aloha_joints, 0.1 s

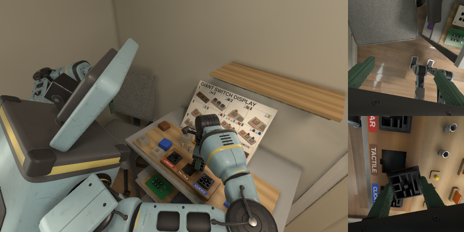R joints 140 58 -94 114 101 -95 -53, 471 -285 88, 1 -1 -100, 94 33 0, 49. L joints 145 71 -89 129 109 -101 61, 383 309 121, 0 0 -100, 0 -100 0, 110. Torso joints 296. Base. Camera 58 -479 658, 61 52 -60, 67 -74 5
[2.525, 1.233, -1.551, 2.258, 1.895, -1.768, 1.060, 1.00, 2.441, 1.020, -1.641, 1.993, 1.761, -1.664, -0.929, 0.45, 0.296, 0.000, 0.000, 0.000]

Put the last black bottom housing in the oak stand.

[2.526, 1.232, -1.550, 2.258, 1.897, -1.769, 1.061, 1.00, 2.429, 1.019, -1.642, 2.097, 1.763, -1.630, -0.551, 0.41, 0.296, 0.000, 0.000, 0.000]
